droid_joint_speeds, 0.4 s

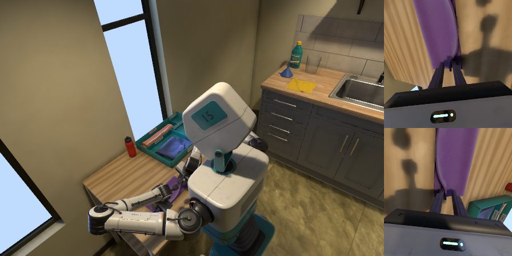R joints 100 16 -118 124 -122 74 27, 402 -45 30, 44 0 -90, 90 1 44, 26. L joints 101 42 -124 138 48 -72 17, 392 164 31, 44 0 -90, -90 -1 -44, 26. Torso joints 330. Base. Camera -289 524 1132, 55 -56 -62, -75 -66 -7

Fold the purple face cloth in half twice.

[0.03, 0.10, 0.15, -0.16, 0.57, -0.14, -0.45, 0.80, 0.17, 0.01, 0.05, -0.18, 0.72, 0.19, -0.41, 0.80, -0.004, 0.000, 0.000, 0.000]
